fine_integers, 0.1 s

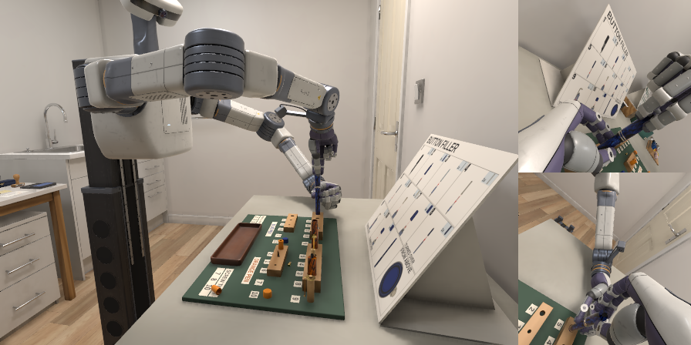R 543 30 963, 2 -1 -100, 4 100 -1, 8, tips 14 35 124, 24 59 126, 6 58 125, -10 41 57, -21 40 52. L 546 35 886, -39 -92 0, -92 39 0, 9, tips 15 -35 125, 23 -59 125, 7 -59 125, -10 -43 56, -22 -41 51. Base. Camera 570 -825 1121, -22 96 -18, 97 22 -3
54270,2983,96347,625,31229,-201,812,1385,3524,12396,2432,5897,12582,567,5774,12493,-969,4132,5703,-2137,4045,5216,54565,3524,88639,9061,-13738,9050,858,1507,-3540,12460,2280,-5861,12548,713,-5935,12485,-1020,-4285,5555,-2190,-4149,5080,0,0,0

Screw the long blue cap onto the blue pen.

54141,3034,96469,5416,30727,-85,0,1648,4584,12087,2246,5124,12314,567,5413,12328,-1022,4188,5636,-2132,4145,5126,54547,3598,88690,9063,-13731,9056,0,1831,-5849,11575,2085,-4508,12034,588,-4987,12039,-1055,-4234,5603,-2121,-4065,5163,-1,-19,1
